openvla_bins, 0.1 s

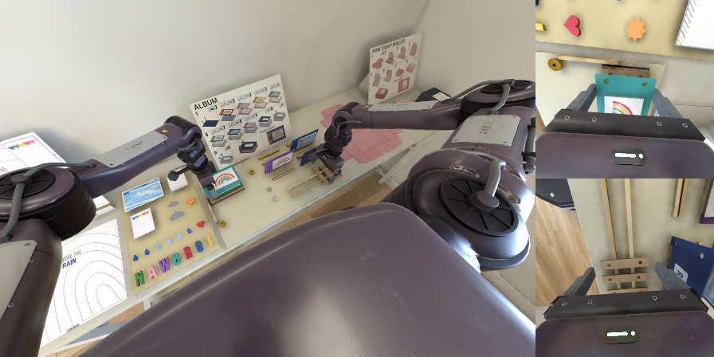R 239 -32 778, 0 53 85, -50 -74 46, 110. L -232 25 717, 0 53 85, -51 -73 45, 99. Base. Head -31 58. Camera 700, 0 -53 -85

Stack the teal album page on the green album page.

128 131 133 128 128 128 255 128 131 133 128 128 128 203 128 128 128 128 128
